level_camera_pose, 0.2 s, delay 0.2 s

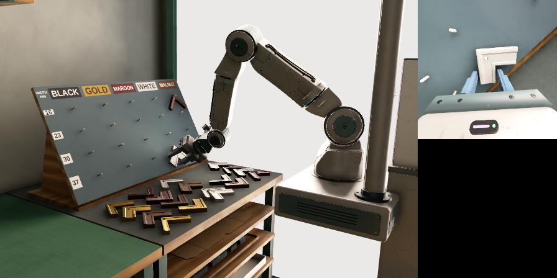R -122 385 1491, -72 50 48, 69 60 41, 45. Camera 449, 0 20 98, 100 -1 0
R470596623428550548569560541045

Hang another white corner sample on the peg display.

R479593611434560545575555538045
